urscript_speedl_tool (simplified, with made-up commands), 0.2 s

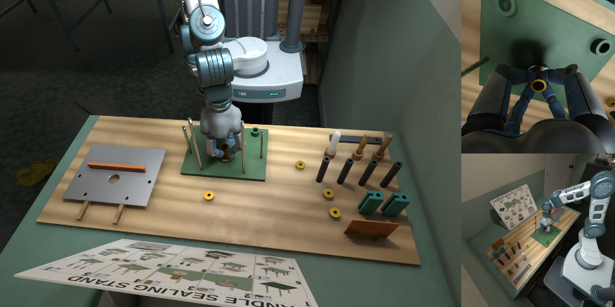R -51 589 487, 0 100 0, 84 0 -54, 20, tips 0 -19 156, 20 0 157, 0 20 157, -19 0 157. Base. Camera 1500, -4 78 62, 100 6 0

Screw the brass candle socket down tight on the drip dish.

speedl(in_tool([0.003, -0.001, 0.005, 0.00, 0.00, -0.25]), a=5)
rq_move(246)
set_thumb([0.000, 0.000, 0.000])
set_index([0.000, 0.000, 0.000])
set_middle([0.000, 0.000, 0.000])
set_ring([0.000, 0.000, 0.000])
set_base([0.000, 0.000, 0.00])
